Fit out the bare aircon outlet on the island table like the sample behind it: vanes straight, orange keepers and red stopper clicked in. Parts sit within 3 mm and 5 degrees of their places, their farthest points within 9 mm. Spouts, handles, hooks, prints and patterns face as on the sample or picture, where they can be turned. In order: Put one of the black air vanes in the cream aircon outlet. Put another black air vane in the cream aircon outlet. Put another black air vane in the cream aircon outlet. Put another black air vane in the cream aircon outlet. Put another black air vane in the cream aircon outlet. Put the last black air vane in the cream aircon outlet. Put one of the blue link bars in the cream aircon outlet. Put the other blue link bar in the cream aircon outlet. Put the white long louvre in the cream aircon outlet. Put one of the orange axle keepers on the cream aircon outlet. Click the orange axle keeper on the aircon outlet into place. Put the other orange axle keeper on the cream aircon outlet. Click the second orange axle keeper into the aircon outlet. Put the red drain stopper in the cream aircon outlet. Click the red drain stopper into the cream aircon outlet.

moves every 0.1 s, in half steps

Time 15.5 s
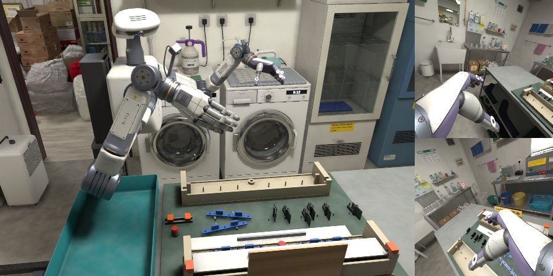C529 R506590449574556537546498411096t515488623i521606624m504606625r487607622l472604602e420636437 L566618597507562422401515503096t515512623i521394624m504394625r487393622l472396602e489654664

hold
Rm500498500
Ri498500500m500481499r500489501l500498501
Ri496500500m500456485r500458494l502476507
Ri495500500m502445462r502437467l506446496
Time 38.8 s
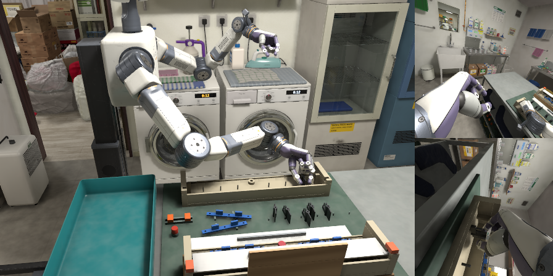C529 R579668476504553415599490498007t515531625i516562626m506544570r490540563l479540557e483634473 L566587597507562422401515503008t515470625i515437626m506457574r490459566l479461560e489623664

R500488500m500500502r500500502l500500502
R501472496502500499500m500500502r500500502
R502454492506500500500m500500502
R505452478515498500500r500500502
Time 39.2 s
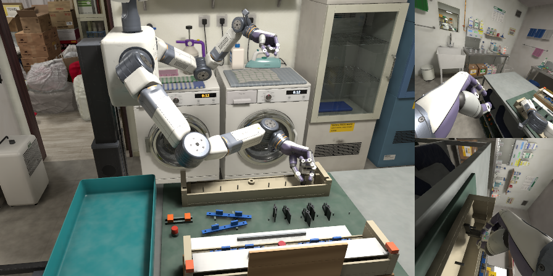C529 R579663475504554416599489497006t515531625i516562626m506544573r490540565l478540559e483633472 L566587597507562422401515503008t515470625i515437626m506457574r490459566l479461560e489623664

R510466461523498499500m500500501
R513482443532498497500
R514490435539498497500
R514490433540498498500e479470454
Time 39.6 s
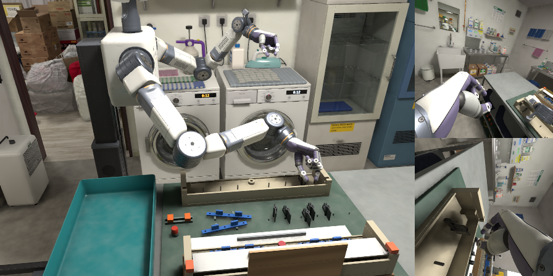C529 R581659467505568427599489497006t515531625i516562626m506544574r490540566l478540559e481629465 L566587597507562422401515503008t515470625i515437626m506457574r490459566l479461560e489623664

R514490433540498498500
R514490433541498496500
R515490436541496496500
R514490433541496496500
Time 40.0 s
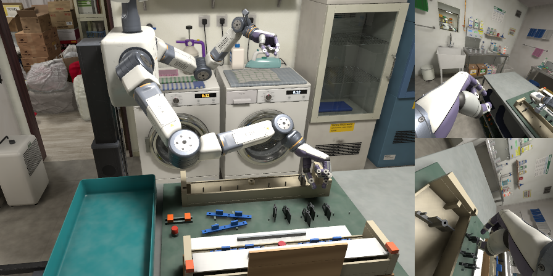C529 R584658455508585448599488495006t515531625i516562626m506544574r490540566l478540559e477624458 L566587597507562422401515503008t515470625i515437626m506457574r490459566l479461560e490623664

R515490431540496498500
R514492433540498498500
R514492435539498497500
R513500445533498495500
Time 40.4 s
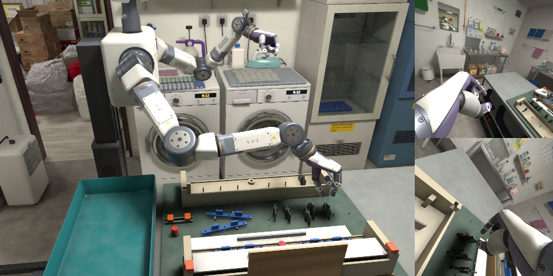C529 R587657444509595471599489494006t515531625i516562626m506544574r490540566l478540559e477619454 L566587597507562422401515503008t515470625i515437626m506457574r490459566l479461560e490623664

R509516457526498497500
R506528475515500498500
R504530489t500501500
R501522498502500499500
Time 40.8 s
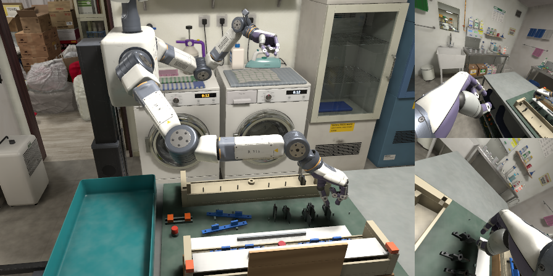C529 R588660438511598483599488493006t515531625i516562626m506544574r490540566l478540559e478619455 L566587597507562422401515503008t515470625i515437626m506457574r490459566l479461560e490623664

hold
hold
R500500500
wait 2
R500510500
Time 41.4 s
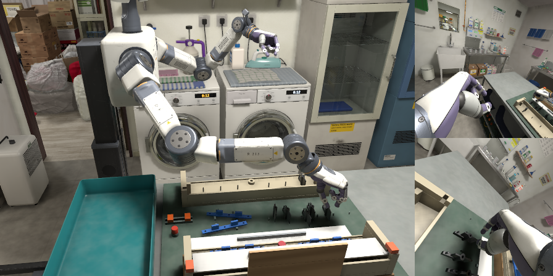C529 R589662438511598484599488493005t515532625i516562626m506544574r490540566l478540559e478619455 L566587597507562422401515503008t515470625i515437626m506457574r490459566l479461560e490623664

R500518500
R498528499
R500530500
R500530500
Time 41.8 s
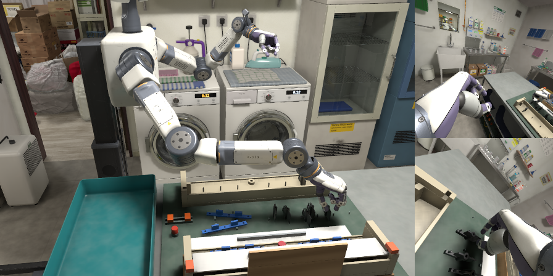C529 R588666438511598484599488493005t515532625i516562626m506544574r490540566l478540559e478621456 L566587597507562422401515503008t515470625i515437626m506457574r490459566l479461560e490623664

R500524500
R500516500
hold
hold
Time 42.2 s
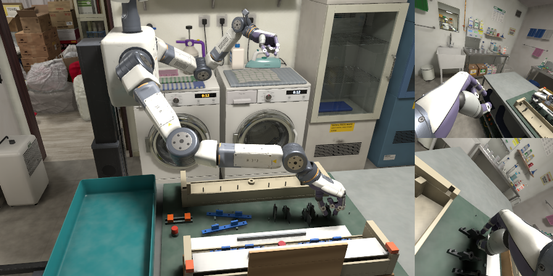C529 R588669438511598484599488493005t515532625i516562626m506544574r490540566l478540559e478622457 L566587597507562422401515503008t515470625i515437626m506457574r490459566l479461560e490623664

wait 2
Rt500506500i500494500
hold
Rt500506500i501493500
Rt500506499i501493499
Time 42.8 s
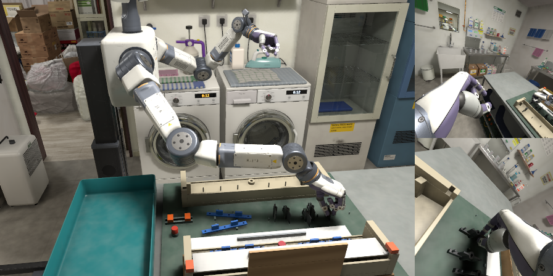C529 R588669438511598484599488493000t515537625i516557626m506544574r490540566l478540559e478622457 L566587597507562422401515503008t515470625i515437626m506457574r490459566l479461560e490623664

R500494500t500502499i501496499
R500484500t500507498i501493498m500499499r500500498l500500499
R500466500t501509497i501492497m500500497r500500497l500500497
R499444502l501500497
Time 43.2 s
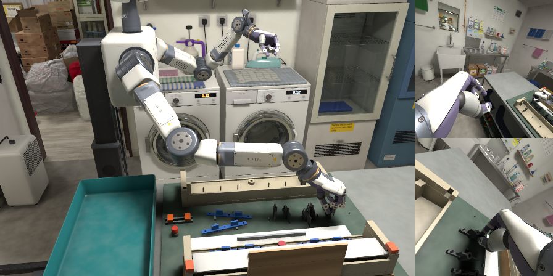C529 R588667438511598484599488493000t515540624i516554626m506544572r490540565l478540558e478621456 L566587597507562422401515503008t515470625i515437626m506457574r490459566l479461560e490623664

R493430510m500500497r500500497
R479424527499498502500m500500497r500500497l501501498
R463438553499496502500t501507498m500500497l500500498e462480466
R445462577500494500500m500500497r500500497l500500498
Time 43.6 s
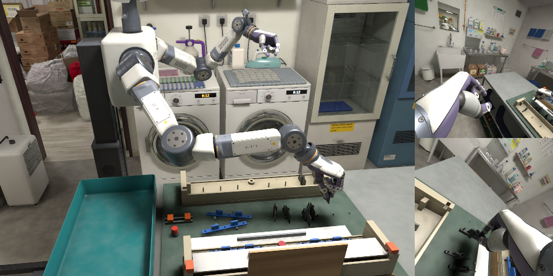C529 R585654443511598484599488494000t515540624i516554626m507544568r490540561l479540555e474617452 L566587597507562422401515503008t515470625i515437626m506457574r490459566l479461560e490623664

R434486593500492500500m500500497l500500498
R427498601500492500500
R430500600499492502500m500501498r500501498l500501499
R433502595501492502500
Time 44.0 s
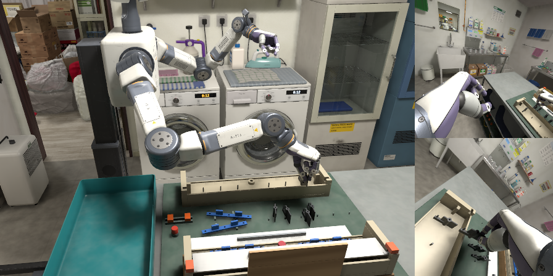C529 R572652461512598483599488499000t515540624i516554626m507544565r490541559l479540553e463617446 L566587597507562422401515503008t515470625i515437626m506457574r490459566l479461560e490623664

R444512579502492501500
R459530559r500501499
R477540535
R491538516
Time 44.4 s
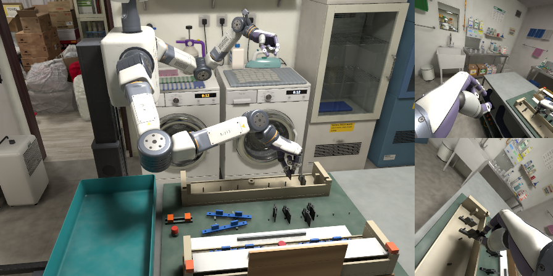C529 R564656473513598484599488502000t515540624i516554626m507545565r490542558l478541553e458618445 L566587597507562422401515503008t515470625i515437626m506457574r490459566l479461560e490623664

R499524504
R501514498
hold
hold
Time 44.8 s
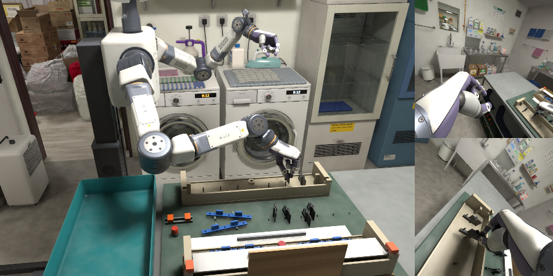C529 R564659473512598484599488502000t515540624i516554626m507545565r490542557l478541553e458619445 L566587597507562422401515503008t515470625i515437626m506457574r490459566l479461560e490623664

R500500500
hold
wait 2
R500504500504500501500
R500506500506502502500
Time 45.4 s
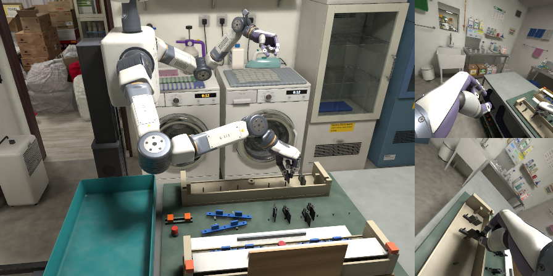C529 R564660473512598486599488502000t515540624i516554626m507545565r490542557l478541553e458619445 L566587597507562422401515503008t515470625i515437626m506457574r490459566l479461560e490623664

R501508498510504501500
R501510498508504500500
R501510498506502500500
R500510500
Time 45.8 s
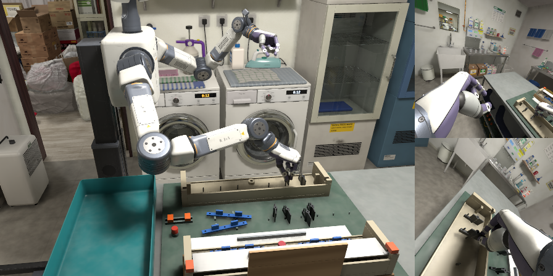C529 R564662473512599490599488500000t515540624i516554626m507545565r490542557l478541553e457620446 L566587597507562422401515503008t515470625i515437626m506457574r490459566l479461560e490623664

R500510500
R500512500
R500516500
R500518500
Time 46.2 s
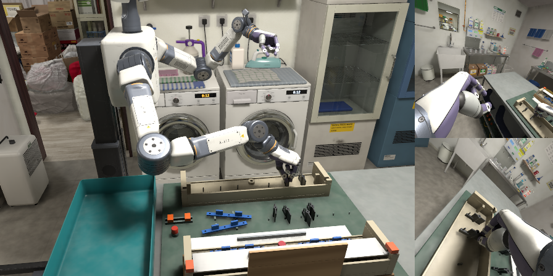C529 R564664473511599490599488500000t515540624i516554626m507545565r490542557l478541553e457621446 L566587597507562422401515503008t515470625i515437626m506457574r490459566l479461560e490623664

R500520500
R500516500
R500510500
hold
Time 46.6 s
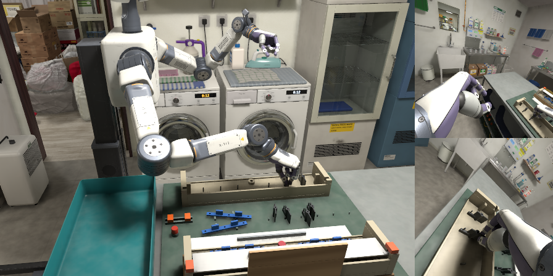C529 R564667473512599490599488500000t515540624i516554626m507545565r490542557l478541553e457622447 L566587597507562422401515503008t515470625i515437626m506457574r490459566l479461560e490623664

R500502500
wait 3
Rt501506498i501494498
Rt500502499i500498499
Rt500499500i500501500
Rt500497500i500503500
Rt500495500i499505500
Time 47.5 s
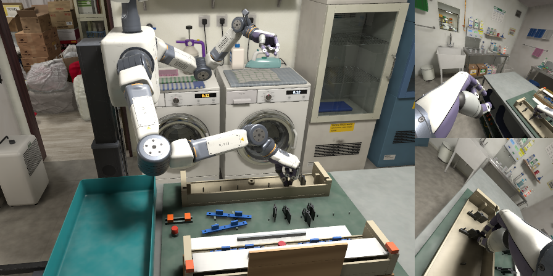C529 R564667473512599490599488500000t515538624i516555626m507545565r490542557l478541553e457622447 L566587597507562422401515503008t515470625i515437626m506457574r490459566l479461560e490623664

Rt500493500i499507500m500500502r500500503l500499502
Rm500499507r500499504l500499504
Rt500497500
R500498500i500501500m500500504l500500503
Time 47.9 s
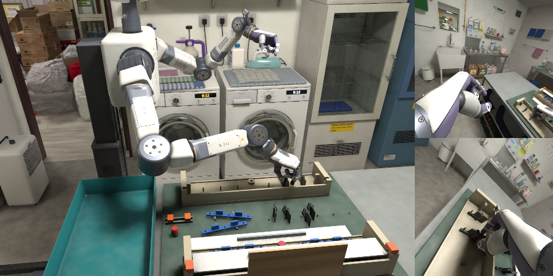C529 R564667473512599490599488500006t515532624i515562626m507544571r490541561l478540556e457622447 L566587597507562422401515503008t515470625i515437626m506457574r490459566l479461560e490623664

R500492500m500500502r500500502
R501482498m500500502l500500502
R500466494r500500502
R503456482m500500502r500500502
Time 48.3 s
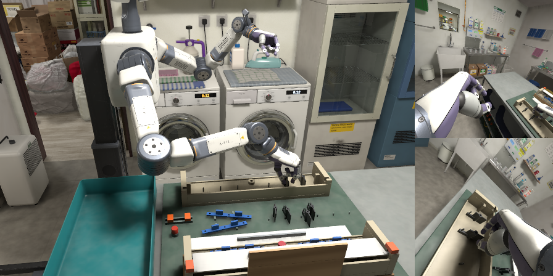C529 R564664473511599490599488500006t515532624i515562626m507544573r490541563l478540558e457621446 L566587597507562422401515503008t515470625i515437626m506457574r490459566l479461560e490623664

R508460461498500499500r500500502l501500501
R513476437
R516490413496500501500r500499501l501499501
R518492399r500499501
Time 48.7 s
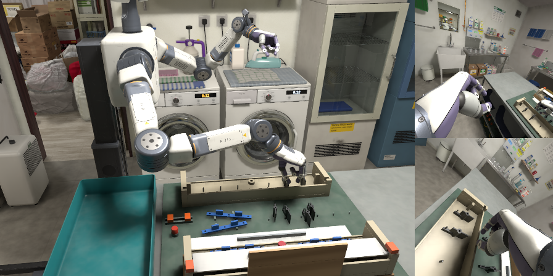C529 R566659463511599489599488500006t515532624i515562626m507544574r490541565l479540559e457616443 L566587597507562422401515503008t515470625i515437626m506457574r490459566l479461560e490623664

R521490391496500501500
R521490391496500499500
R519490397494500498500
R517494409
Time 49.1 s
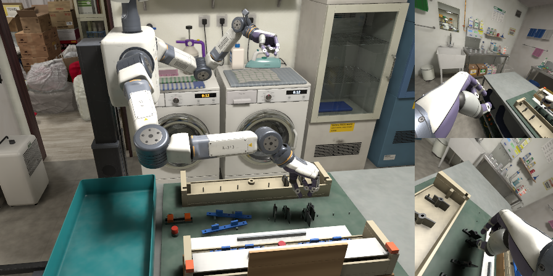C529 R570657442512598486599488501006t515532624i515562626m507544574r490540566l479539560e458612442 L566587597507562422401515503008t515470625i515437626m506457574r490459566l479461560e490623664

R512508433496500501500
R510524455
R504532480
R502526492
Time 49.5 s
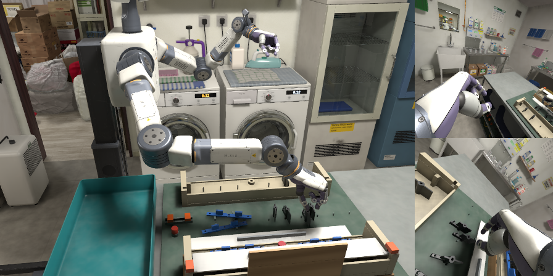C529 R571659433511598485599489501006t515532624i515562626m507544574r490540566l479539560e460613443 L566587597507562422401515503008t515470625i515437626m506457574r490459566l479461560e490623664

R500516500
hold
R500502500
hold
hold
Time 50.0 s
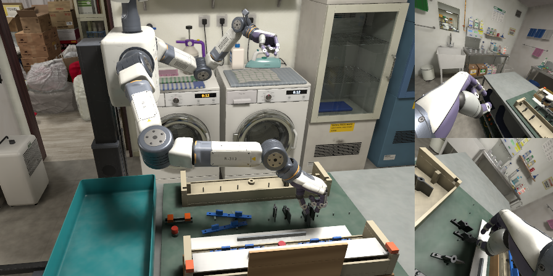C529 R572662432511598484599489501006t515532624i515562626m507544574r490540566l479539560e460614443 L566587597507562422401515503008t515470625i515437626m506457574r490459566l479461560e490623664

R498508499
R498518501501502498500
R498528501
R498530501
